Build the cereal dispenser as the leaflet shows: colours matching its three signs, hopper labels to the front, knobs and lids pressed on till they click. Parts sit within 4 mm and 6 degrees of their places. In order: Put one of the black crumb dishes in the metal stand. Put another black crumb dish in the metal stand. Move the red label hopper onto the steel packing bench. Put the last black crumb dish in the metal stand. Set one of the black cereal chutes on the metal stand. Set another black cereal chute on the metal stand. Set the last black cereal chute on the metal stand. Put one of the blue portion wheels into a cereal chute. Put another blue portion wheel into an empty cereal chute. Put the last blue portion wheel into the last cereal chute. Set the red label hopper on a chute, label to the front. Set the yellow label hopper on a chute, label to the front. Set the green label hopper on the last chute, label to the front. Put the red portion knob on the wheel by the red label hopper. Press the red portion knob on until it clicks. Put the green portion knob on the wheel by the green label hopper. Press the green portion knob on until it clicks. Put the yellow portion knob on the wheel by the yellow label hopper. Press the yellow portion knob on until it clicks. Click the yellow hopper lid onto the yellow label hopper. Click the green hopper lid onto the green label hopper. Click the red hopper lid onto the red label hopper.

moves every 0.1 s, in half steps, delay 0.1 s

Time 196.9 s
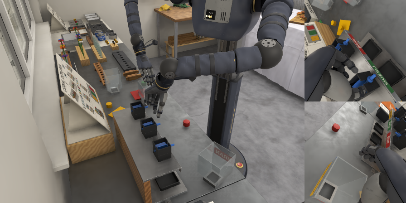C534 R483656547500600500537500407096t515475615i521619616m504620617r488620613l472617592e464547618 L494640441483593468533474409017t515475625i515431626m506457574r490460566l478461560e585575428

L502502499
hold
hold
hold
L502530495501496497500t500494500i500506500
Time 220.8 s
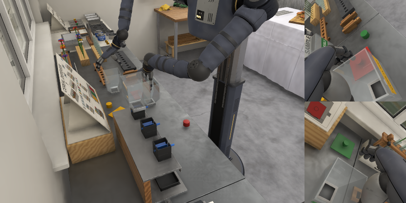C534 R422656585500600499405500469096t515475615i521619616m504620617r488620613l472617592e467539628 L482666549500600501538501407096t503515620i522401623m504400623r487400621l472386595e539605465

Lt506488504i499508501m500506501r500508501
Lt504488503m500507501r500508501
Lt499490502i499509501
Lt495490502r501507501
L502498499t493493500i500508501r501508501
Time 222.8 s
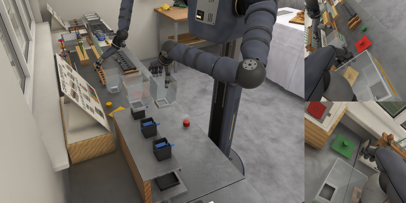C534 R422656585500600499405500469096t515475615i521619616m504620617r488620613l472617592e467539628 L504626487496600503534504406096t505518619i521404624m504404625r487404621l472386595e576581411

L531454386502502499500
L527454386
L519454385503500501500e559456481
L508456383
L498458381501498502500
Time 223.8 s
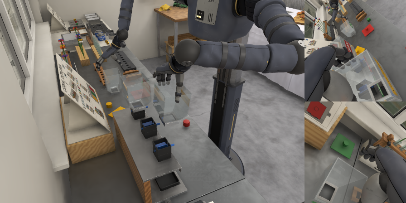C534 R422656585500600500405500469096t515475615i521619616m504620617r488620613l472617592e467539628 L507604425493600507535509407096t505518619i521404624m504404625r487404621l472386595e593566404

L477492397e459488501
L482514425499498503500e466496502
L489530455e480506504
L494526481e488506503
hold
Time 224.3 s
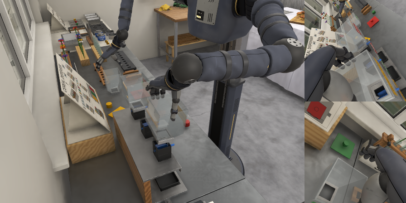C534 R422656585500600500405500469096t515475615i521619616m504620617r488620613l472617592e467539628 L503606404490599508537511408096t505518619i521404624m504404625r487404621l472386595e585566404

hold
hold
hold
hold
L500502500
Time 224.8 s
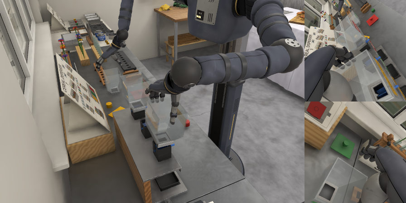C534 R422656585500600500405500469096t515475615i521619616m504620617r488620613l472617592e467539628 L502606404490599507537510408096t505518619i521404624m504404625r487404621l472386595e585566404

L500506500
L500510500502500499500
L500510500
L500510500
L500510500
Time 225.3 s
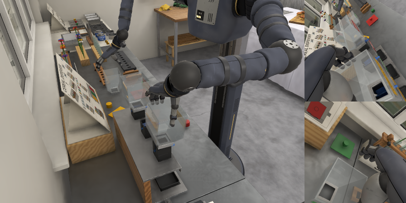C534 R422656585500600500405500469096t515475615i521619616m504620617r488620613l472617592e467539628 L502609404491599508537511408096t506517620i521404624m504403624r487404621l472386595e585567405

L496508502499500498500
L493504503
L491502504498500496500
L489502505498500495500
L488502507497500493500
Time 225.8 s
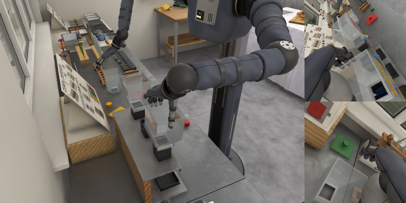C534 R422656585500600500405500469096t515475615i521619616m504620617r488620613l472617592e467539628 L500611405494600507537509408096t506517620i521403624m504403624r487404621l472386595e582567405

L490502507497500493500
L489502505497500493500
L489502505497500493500
L489504505497500493500
L493506503498500495500
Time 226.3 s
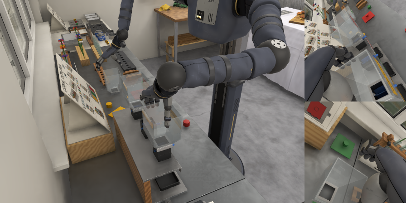C534 R422656585500600500405500469096t515475615i521619616m504620617r488620613l472617592e467539628 L498612406501600504538503407096t506517620i521403624m504403624r487404621l472386595e576567406

L499508503
L503508501
L502508499
L502506499
hold
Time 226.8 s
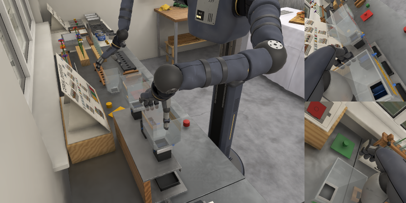C534 R422656585500600500405500469096t515475615i521619616m504620617r488620613l472617592e467539628 L498614406502600503538502407096t505517620i521403624m504403624r487404621l472386595e575567407

hold
hold
R499480498 L500500500t499493502i500504500m500503500r500504500
R500464500 Lt500498501i500501500m500501500r500501500
R500470500 Lt500501500i500499500m500499500r500499500l500499499
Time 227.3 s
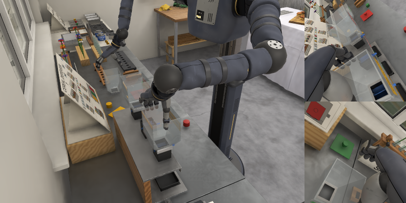C534 R422652585500600499405500469096t515475615i521619616m504620617r488620613l472617592e468536628 L498614406502600503538502407096t505518620i521403623m504403624r487403621l472386595e575567407

Lt500502499i500498500m500498500r500498500l500498498
Lt500502498i500497500m500496500r500497500l500496497
Lt500503497i500496500m500496500r500496500l499495495
Lt504507496i500485496m500485496r500486496l498492491
L502496499t512513492i500482493m500483494r500482494l498492491
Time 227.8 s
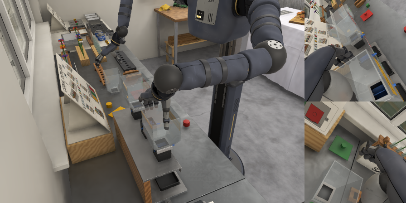C534 R422651585500600499405500469096t515475615i521619616m504620617r488620613l472617592e468534628 L497614406502600503538502407096t506524616i521396623m504396624r487396621l471381590e575567407

L502480499t508510494i500487494
L502462499500498500500t506502499l500499499
L510448493500488500500t501495503r501498499l501502503
L526444484499476498500t501493504l501504505e546472484
L550454469499460498500t500493504i500500501l502505506
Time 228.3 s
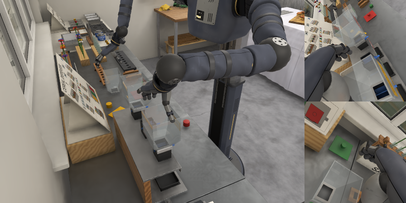C534 R422651585500600499405500469096t515475615i521619616m504620617r488620613l472617592e468534628 L500604404502600503546502411096t515528614i522383617m504382619r488382615l470378587e580563405

L572470455498448501500t501496502l501506506
L586490447499440503500l501506506
L588502446501438502500t500499501
L587514449501440502500
L585522454501440502500
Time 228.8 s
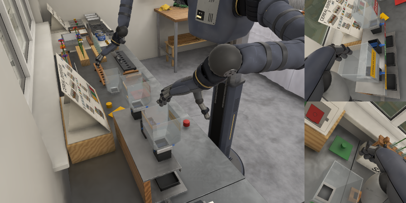C534 R423651585500600499405500469096t515475615i521619616m504620617r488620613l472617592e468534628 L521602391499600503585502447096t515523617i522383618m504382618r488382615l472385594e612560404

L581542467498440501500
L575562482497440499500
L568586505499442498500
L559602525499444498500
L546606536497450497500
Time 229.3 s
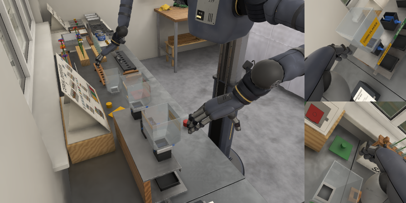C534 R422651585500600499405500469096t515475615i521619616m504620617r488620613l472617592e468534628 L541621389499600501600501499096t515523617i521383618m504382618r488382615l472385595e637553413

L536598539497456499500
L529582536498466501500
L523562527500476500500
L513534514500486500500
hold
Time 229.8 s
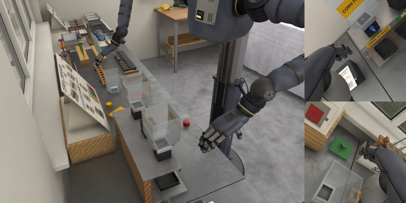C534 R422651585500600499405500469096t515475615i521619616m504620617r488620613l472617592e468534628 L548640397500600500596500527096t515523617i522383618m504382618r488382615l472385595e640552414

hold
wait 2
L500500500
R498496496
R492488491499502503500
R483476481497504508500e504498505
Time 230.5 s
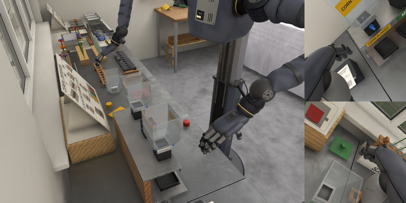C534 R422650585500600499405500469096t515475615i521619616m504620617r488620613l472617592e468534627 L548640397500600500596500527096t515523617i522383618m504382618r488382615l472385595e640552414

R475464472496508511500e509500511
R468452466496510511500e508498509
R463438460494512511500e513496514
R461424456494512511500e513498514
R464414457496514511500e516500517
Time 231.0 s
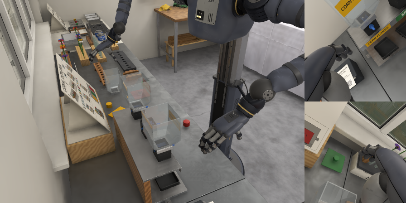C534 R413638576490599495403489478096t515475615i521619616m504620617r488620613l472617592e470533631 L548640397500600500596500527096t515523617i522383618m504382618r488382615l472385595e640552414

R467404460498514510500e517502519
R473394464501512506500e521504524
R477382468503508501500e521506524
R487376475505504496500e518516521
R497372484506498493500e518522521
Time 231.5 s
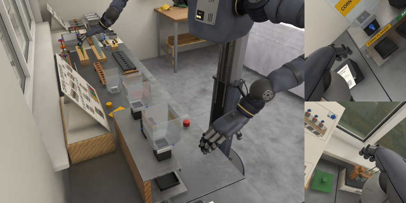C534 R405609566485599497402484488096t515475615i521619616m504620617r488620613l472617592e475535636 L548640397500600500596500527096t515523617i522383618m504382618r488382615l472385595e640552414

R509376492507490491500e518524521
R523380497506482489500e513528514
R533384501505476487500e509526511
R541394504503470486500e509524511
R547402508503464488500e505522507
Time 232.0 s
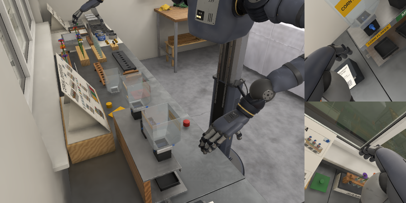C534 R411577565494600500404495474096t515474615i521619616m504620617r488620613l472617592e479542640 L548640397500600500596500527096t515523617i522383618m504382618r488382615l472385595e640552414

R550412509502460490500e504526505
R550424511501460493500
R547436512500462496500
R540446511499468498500
R533462510500474500500
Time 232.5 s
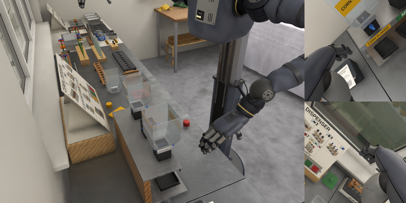C534 R424555567500600500418500442096t515474615i521619616m504620617r488620613l472617592e479549640 L548640397500600500596500527096t515523617i522383618m504382618r488382615l472385595e640552414

R523474507500480500500
R512486503500488500500
R503496503
hold
hold
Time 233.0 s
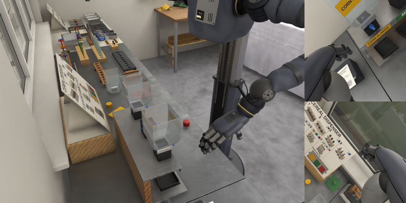C534 R429550569500600500426500432096t515475615i521619616m504620617r488620613l472617592e479550640 L548640397500600500596500527096t515523617i522383618m504382618r488382615l472385595e640552414

R500504500
R498532505500504500500
R496564511500508500500
R492594517500512500500
R489612520502514499500
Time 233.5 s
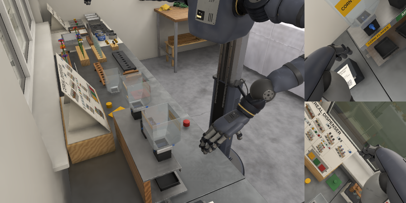C534 R428559570500600499424499435096t515474615i521619616m504620617r488620613l472617592e477568636 L548640397500600500596500527096t515523617i522383618m504382618r488382615l472385595e640552414

R491622524502514499500
R495622524502516499500
R494620522501516502500
R492620521501516502500
R493622523502516499500
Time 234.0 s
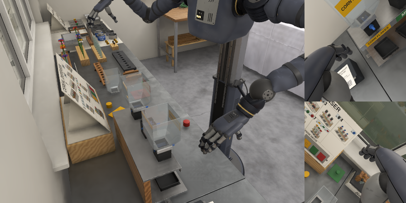C534 R426592576500600499415499447096t515475615i521619616m504620617r488620613l472617592e492597631 L548640397500600500596500527096t515523617i522383618m504382618r488382615l472385595e640552414

R493622523502516499500
R492622521500516500500
R494620520501514502500
R494620520501514502500
R493620518501516502500
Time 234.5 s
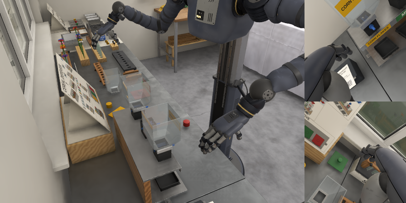C534 R424625582500600500408500460096t515475615i521619616m504620617r488620613l472617592e510610627 L548640397500600500596500527096t515523617i522383618m504382618r488382615l472385595e640552414

R494616516500514500500
R497608512500512500500
R497590508
R499568503
R500536500
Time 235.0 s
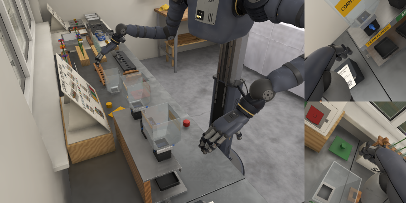C534 R422653585500600500405500469096t515475615i521619616m504620617r488620613l472617592e519616621 L548640397500600500596500527096t515523617i522383618m504382618r488382615l472385595e640552414

hold
hold
hold
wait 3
R499498503
hold
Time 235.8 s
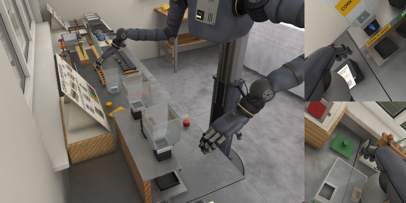C534 R422655585500600500405500469096t515475615i521619616m504620617r488620613l472617592e519617621 L548640397500600500596500527096t515523617i522383618m504382618r488382615l472385595e640552414

R500500500
hold
R500504500t500502501i500497502m500497502r500497502l500497503
R500528500i500498501m500499500
R501550497t500508504i500496502m500498501
R501550497500502500500t500502501i500499500m500501500
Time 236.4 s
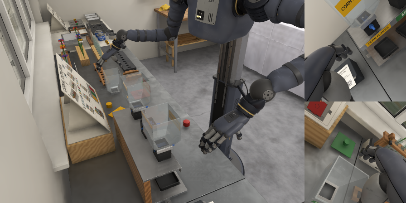C534 R422661585500600500405500469096t515477617i521617617m504618618r488618615l472614595e520617620 L548640397500600500596500527096t515523617i522383618m504382618r488382615l472385595e640552414

R499534498t500505502i500497502m500498501
R500516500t501509503i500494502m500496501
Rt500498499i500502499m500499500
Rt500495498i500503499m500500501
Rt500492497
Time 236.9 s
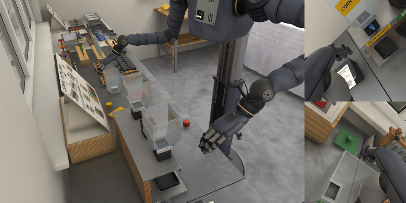C534 R422665585500600500405500470096t515480618i521616618m504617618r488617615l472614595e521618618 L548640397500600500596500527096t515523617i522383618m504382618r488382615l472385595e640552414

Rt496498500i501497502m500497503r499497503
Rt498507504i501492503m500492502r499492503
R500500500t498513506i501492503m500492502r499492503
Rt497507503i500492503m500492502r499492503
Rt496505501i500492502m500492501r500492502
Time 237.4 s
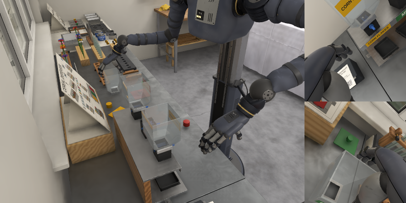C534 R422665585500600500405500470096t512486622i522608621m504608622r487609619l472614595e521618618 L548640397500600500596500527096t515523617i522383618m504382618r488382615l472385595e640552414

Rt495501499i500492502m500492501r500492502
Rt497501499i500492502m500493501r500492502
Rt500502500i500492501m500494501r500492501
Rt503504501i500492501m499495501r501492501
Ri500492501m499495501r501492501
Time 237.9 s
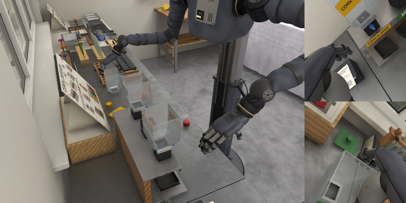C534 R422665585500600500405500470096t509486621i522598623m504599623r487598621l471614595e521618618 L548640397500600500596500527096t515523617i522383618m504382618r488382615l472385595e640552414

Ri500492501m499495502r501492501
Rm499495501r501492501
Rt498505501m500494501
R500496500
R499476498500498500500t497505502
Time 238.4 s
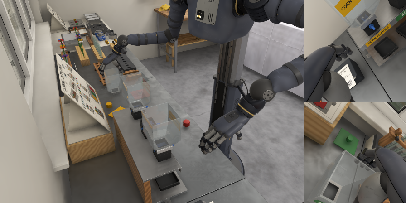C534 R422665585500600500405500470096t512485621i522597623m503597625r487596622l471614595e521618618 L548640397500600500596500527096t515523617i522383618m504382618r488382615l472385595e640552414

R499450492
R504424470498494501500
R512406442498492501500
R516402421498490501500
R516408412498490501500
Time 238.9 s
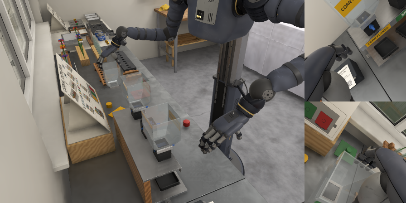C534 R424646574499600499407499464096t511482620i522596624m503596625r487596622l471614595e516617619 L548640397500600500596500527096t515523617i522383618m504382618r488382615l472385595e640552414

R516414408498488501500
R518416405498488501500
R519418402496490500500
R519420402496490500500
R518420401496488502500
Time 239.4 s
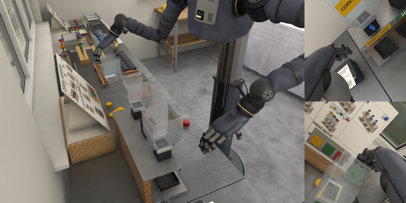C534 R429624549498600497411497455096t511482620i522596624m503596625r487596622l471614595e500617610 L548640397500600500596500527096t515523617i522383618m504382618r488382615l472385595e640552414

R518420401496488502500
R518420401496490502500
R518420401496490502500
R520420400496488502500
R520422400496488502500
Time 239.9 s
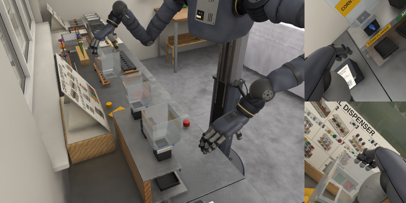C534 R434602522497600494416494446096t511482620i522596624m503596625r487596622l471614595e480612589 L548640397500600500596500527096t515523617i522383618m504382618r488382615l472385595e640552414

R520422400495488502500
R520422400493488503500
R522422401492488501500
R527422403494490501500
R534426402494494501500
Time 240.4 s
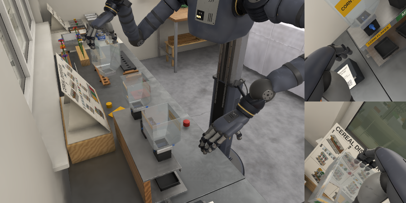C534 R439582495496599489422490438096t511482620i522596624m503596625r487596622l471614595e468600562 L548640397500600500596500527096t515523617i522383618m504382618r488382615l472385595e640552414

R537430399494496501500e484442409
R544442396494498501500e476432434
R549456393493500499500e469422454
R556472393493504499500e474422461
R563484394492508497500e483420457
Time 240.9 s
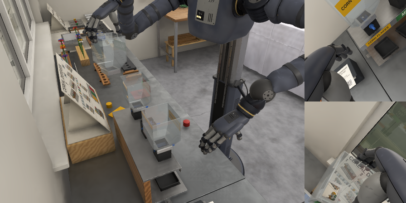C534 R452568466497599484422487438096t511482620i522596624m503596625r487596622l471614595e462581544 L548640397500600500596500527096t515523617i522383618m504382618r488382615l472385595e640552414

R573498398494512496500e493424453
R579512402494514496500e502428449
R582536414496516495500e511438450
R581560430497518497500e516452456
R573584453499518498500e524482459
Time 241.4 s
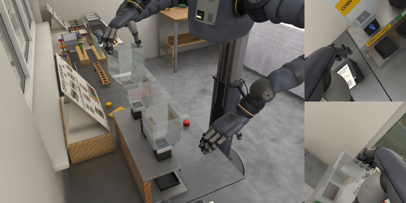C534 R472575441497598481414488450096t511482620i522596624m503596625r487596622l471614595e463563531 L548640397500600500596500527096t515523617i522383618m504382618r488382615l472385595e640552414

R565598474501518497500e532522464
R553606492504516498500e533546475
R543604503504514500500e529552485
R527588508504510500500e517538495
R517566508504506500500e505512498
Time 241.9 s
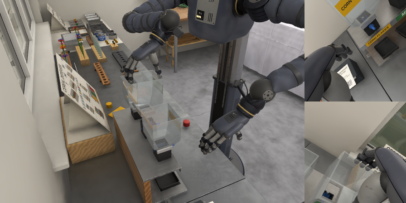C534 R485602439495599485408489462096t511482620i522596624m503596625r487596622l471614595e471572524 L548640397500600500596500527096t515523617i522383618m504382618r488382615l472385595e640552414

R507536506e498496501
hold
hold
hold
R500500500
R498504501499500498500
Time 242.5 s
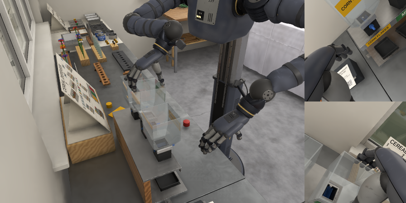C534 R486607439494599486408489463096t511482620i522596624m503596625r487596622l471614595e471572524 L548640397500600500596500527096t515523617i522383618m504382618r488382615l472385595e640552414

R499510503
R497510503
R499510503
R498508501
R498506496502500499500e502494495
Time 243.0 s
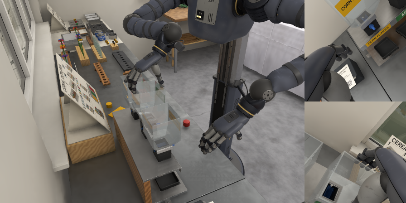C534 R486609439495599486408490463096t511482620i522596624m503596625r487596622l471614595e470574525 L548640397500600500596500527096t515523617i522383618m504382618r488382615l472385595e640552414

R497504493504500498500e502486490
R497502488504500498500e503484488
R495502489505500498500e505486487
R495500489507500497500e507484486
R495502489507500497500e507484486
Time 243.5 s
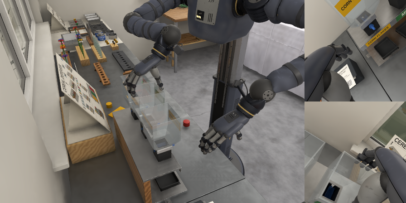C534 R485611437497599490407493463096t511482620i522596624m503596625r487596622l471614595e472570522 L548640397500600500596500527096t515523617i522383618m504382618r488382615l472385595e640552414

R496504491507500497500e507486486
R496504491507500497500e507484486
R496504491507500497500e508486488
R498506496e505492491
R501508502e499494498
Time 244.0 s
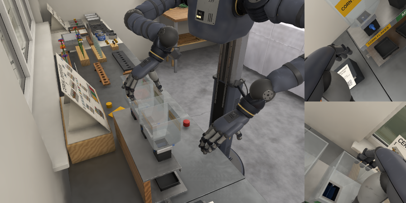C534 R484612435500600497407499463096t511482620i522596624m503596625r487596622l471614595e473567519 L548640397500600500596500527096t515523617i522383618m504382618r488382615l472385595e640552414

R502508504e498498501
R499506503e498496501
R501504502
hold
hold
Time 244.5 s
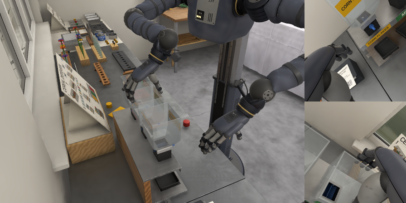C534 R484614435500600497407499463096t511482620i522596624m503596625r487596622l471614595e473566520 L548640397500600500596500527096t515523617i522383618m504382618r488382615l472385595e640552414

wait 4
Rt499504501i500497500m500498500r500497500
Rt499500500i500499500m500499500r500500501
Rt500498499i500501500m500501500r500501500l500501499
Rt500497498i500503500m500503500r500503500l500503497
Rt500497498i500504500m500504500r500504500l500504496
Rt501496497i500509500m500512499r500512498l499507493
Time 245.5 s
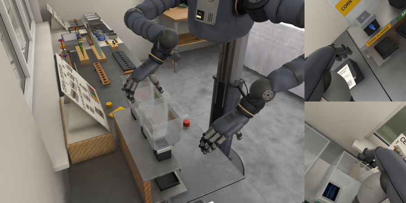C534 R484614435500600497407499462096t511478618i522598623m503598625r487598622l471616594e473566520 L548640397500600500596500527096t515523617i522383618m504382618r488382615l472385595e640552414

Rt502491495i500520493m500519494r500518494l498509490
R500496500t504493495i499516493r500515493
R500474500t504499499i499509495r500509495l499503497
R501450502t499504501m501502498l500499502e494464496
R501440502t500506503l501496505e490446498
